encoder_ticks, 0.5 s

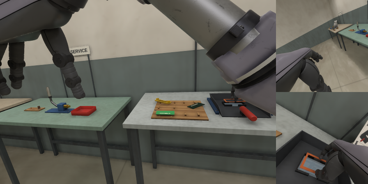R joints -20 45 78 5 -53 98, 300 -683 39, 8 -1 -100, 16 -99 2, 20, tips 15 22 124, 23 70 125, 5 45 63, -12 43 55, -28 40 51. L joints 24 -13 111 -25 -87 21, 574 244 332, 23 -8 -97, -87 -46 -17, 96, tips 15 12 123, 26 -105 124, 5 -106 125, -16 -106 122, -40 -102 103. Torso joints 619. Base. Camera 321 342 371, 55 -79 -26, -83 -55 -10
1818,2564,2937,2100,1444,3158,20,15,22,124,23,70,125,5,45,63,-12,43,55,-28,40,51,2321,1897,3311,1766,1058,2287,96,15,12,123,26,-105,124,5,-106,125,-16,-106,122,-40,-102,103,619,0,0,2048

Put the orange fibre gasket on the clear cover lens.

1825,2562,2927,2110,1448,3145,4,16,33,122,22,60,123,5,45,63,-12,43,56,-27,40,51,2321,1897,3311,1767,1058,2287,96,15,12,123,26,-105,124,5,-106,125,-16,-106,122,-40,-102,103,619,0,0,2048
